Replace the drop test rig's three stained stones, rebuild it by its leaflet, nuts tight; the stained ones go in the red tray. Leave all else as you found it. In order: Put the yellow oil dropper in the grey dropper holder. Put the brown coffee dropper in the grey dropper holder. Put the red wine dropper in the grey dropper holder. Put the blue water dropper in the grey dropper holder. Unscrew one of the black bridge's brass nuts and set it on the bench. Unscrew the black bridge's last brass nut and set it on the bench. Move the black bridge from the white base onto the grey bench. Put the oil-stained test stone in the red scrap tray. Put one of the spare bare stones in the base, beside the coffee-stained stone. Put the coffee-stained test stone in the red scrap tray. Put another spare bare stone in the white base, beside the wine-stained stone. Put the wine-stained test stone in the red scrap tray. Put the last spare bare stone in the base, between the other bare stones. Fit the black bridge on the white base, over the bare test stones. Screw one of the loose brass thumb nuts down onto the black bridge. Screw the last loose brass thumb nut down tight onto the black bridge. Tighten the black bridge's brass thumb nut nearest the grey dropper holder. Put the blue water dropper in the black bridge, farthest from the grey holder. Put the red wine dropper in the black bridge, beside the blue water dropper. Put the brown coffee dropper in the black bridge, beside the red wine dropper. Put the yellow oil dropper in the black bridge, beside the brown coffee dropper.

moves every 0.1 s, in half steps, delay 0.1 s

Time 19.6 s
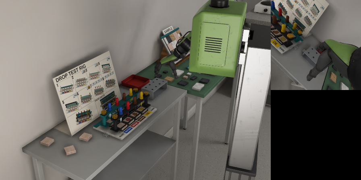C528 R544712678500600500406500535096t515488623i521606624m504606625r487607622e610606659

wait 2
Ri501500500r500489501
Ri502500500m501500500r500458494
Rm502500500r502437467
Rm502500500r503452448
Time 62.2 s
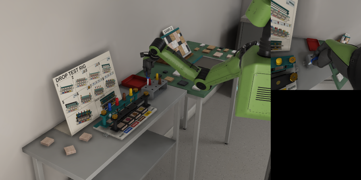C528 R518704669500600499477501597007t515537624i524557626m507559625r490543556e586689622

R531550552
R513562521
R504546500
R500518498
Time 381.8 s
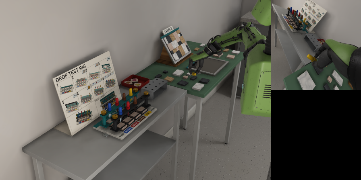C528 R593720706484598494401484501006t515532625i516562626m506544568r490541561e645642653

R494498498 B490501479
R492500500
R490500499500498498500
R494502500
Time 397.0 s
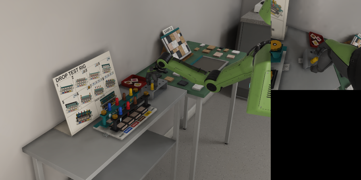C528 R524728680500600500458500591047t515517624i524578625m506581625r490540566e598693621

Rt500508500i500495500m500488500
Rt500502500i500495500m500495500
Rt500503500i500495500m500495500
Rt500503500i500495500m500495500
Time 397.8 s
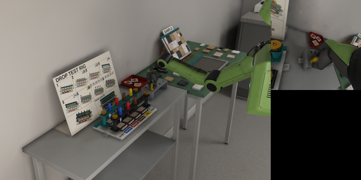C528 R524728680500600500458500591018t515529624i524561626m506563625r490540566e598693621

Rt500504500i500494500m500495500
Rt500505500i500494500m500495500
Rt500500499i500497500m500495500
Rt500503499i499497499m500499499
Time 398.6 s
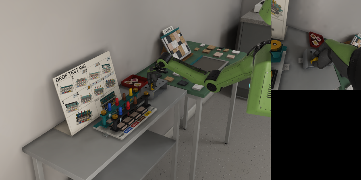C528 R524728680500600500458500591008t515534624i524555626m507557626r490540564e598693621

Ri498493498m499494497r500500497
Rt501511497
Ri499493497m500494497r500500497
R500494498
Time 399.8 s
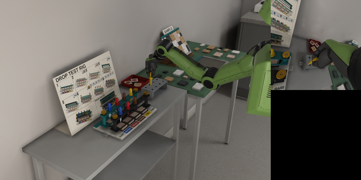C528 R521707671500600500452500588007t515534624i524554625m506556625r490542556e594689621

R458476397500466500500
R456476397498464500500
R456476397498464500500
R459482404500464500500
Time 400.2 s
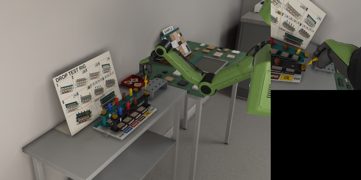C528 R512701651500600500432500574007t515534624i524554625m506556625r490543556e589692613

R472514432500476500500
R486546465498488500500
R495542490
R498518498500498500500
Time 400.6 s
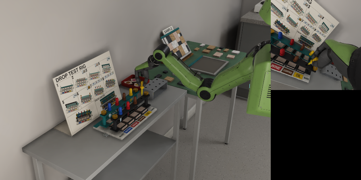C528 R508706639500600500422500563007t515534624i524554625m506556625r490543556e586696605

hold
hold
hold
Rt502512496
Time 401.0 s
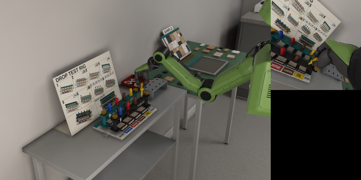C528 R508706639500600500422500562007t515534624i524554625m506556625r490543556e586697604

R498506502
R498516502
R500530500
R500542500
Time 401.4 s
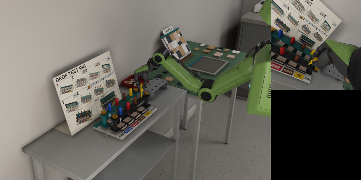C528 R507709639500600500422500562007t515534624i524554625m506556625r490543556e587697604

R500548498
R500552498500498500500
R500540498
hold
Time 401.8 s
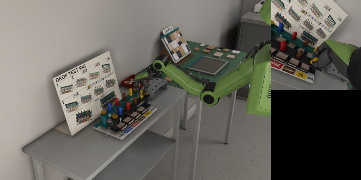C528 R507718639500600500421500562007t515534624i524554625m506556625r490543556e590700602

hold
hold
hold
Rt502509498i499496499m500496499
Rt501503499i499499499m500499499
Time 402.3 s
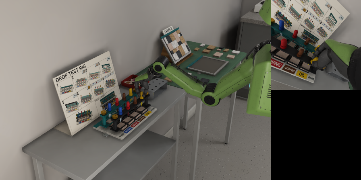C528 R507720639500600500421500562007t515534624i524554625m506556625r490543556e591701602

Rt500499500i500501500m500501500
Rt500498500i500502500m500502500
Rt500497500i500503500m500503500
Rt500496500i500504500m500504500
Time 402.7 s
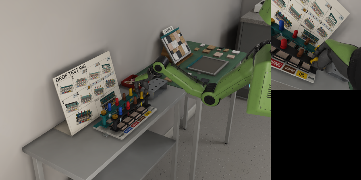C528 R507720639500600500421500562011t515531624i524557626m506558625r490543556e591701602

Rt500495500i500509500m500507500r500498504
Rt500498500m500506500r500499505
Rt500499500r500499505
Rr500499506
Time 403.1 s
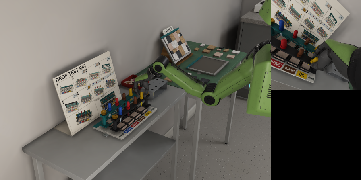C528 R507720639500600500421500562023t515527624i524565625m506566625r490542560e591701602

hold
Rr500499504
hold
hold
R500468500t500492500i499508500m500508500
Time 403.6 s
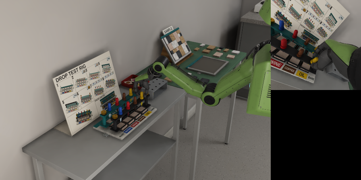C528 R507720639500600500421500562024t515527624i524566625m506566625r490540566e591701602

R500436498500502500500t500484500i499517500m500517500
R504408496t500477500i500523500m500523500
R513404489t500480500i500519500m500520500
R534414470
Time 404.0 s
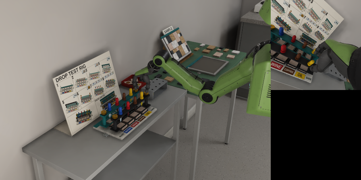C528 R508709639500600500422500562056t515512625i524583626m506583626r490540566e587698603

R553432453500498500500
R559454447500496498500
R553464453
R530482472498498498500i500501500
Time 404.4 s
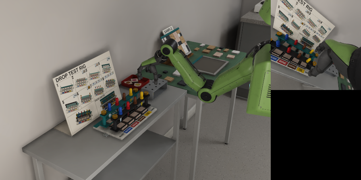C528 R517694631499600501421499561080t515499624i524594626m506595626r490540566e587697603

R511494489
R500502498
hold
hold
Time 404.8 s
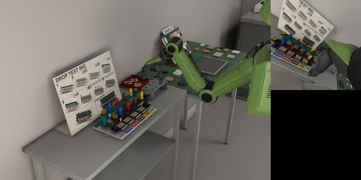C528 R521691627500600500420500561080t515499624i524594626m506595626r490540566e587698602

hold
hold
hold
hold
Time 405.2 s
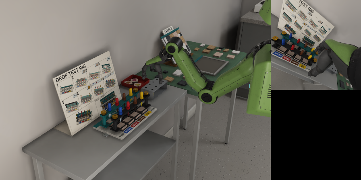C528 R521692627500600500420500561080t515499624i524594626m506595626r490540566e587698602

hold
hold
hold
hold
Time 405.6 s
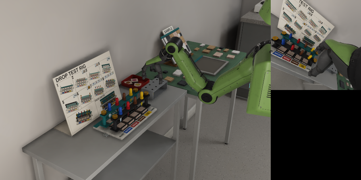C528 R521692627500600500420500561080t515499624i524594626m506595626r490540566e587698602

done
